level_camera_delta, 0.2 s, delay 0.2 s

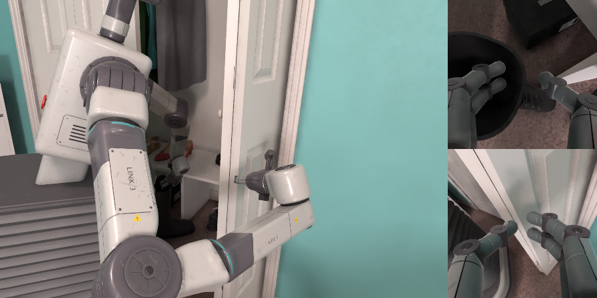R 87 406 799, -30 44 85, 95 22 22, 10, tips 0 -14 146, 12 13 147, -12 13 147. L -269 840 1561, -36 78 52, 82 1 57, 40, tips 0 29 146, 12 -29 147, -12 -28 147. Camera 1153, 2 36 93, 100 -5 0

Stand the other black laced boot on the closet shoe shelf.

R500500500500500500501t500499500i500500500m500500500 L502522502500500500486t500492500i500508500m500508500
